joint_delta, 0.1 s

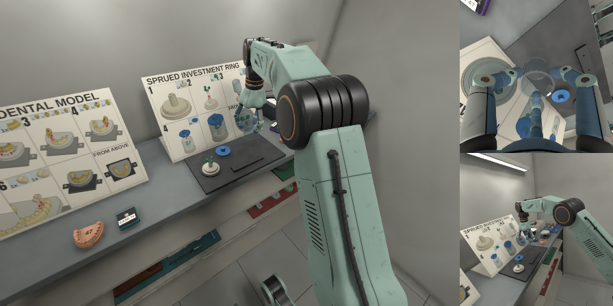R joints 24 24 58 5 86 -140, 537 -216 88, 0 0 -100, -43 90 0, 52, tips 0 -34 147, 29 17 146, -29 17 147. Torso joints 70. Base. Camera 79 165 462, 64 -40 -66, -53 -85 0

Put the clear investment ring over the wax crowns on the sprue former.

R474461522494515527485t500509498i489494497m511493496
